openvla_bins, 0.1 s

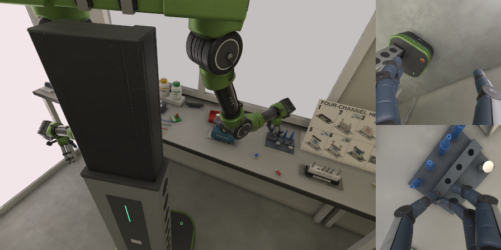R 509 51 1187, 19 79 58, 35 50 -79, 10, tips 0 -9 145, 12 30 146, -12 7 145. L -688 169 1188, 19 81 55, -31 -48 82, 126, tips 0 75 145, 12 -74 147, -12 -74 147. Base. Camera 1663, 4 -78 -63

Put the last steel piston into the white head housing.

130 121 120 128 130 127 0 128 128 128 128 128 128 128 128 128 128 128 128 128 128 128 255 128 128 128 128 128 128 128 128 128 128 128 128
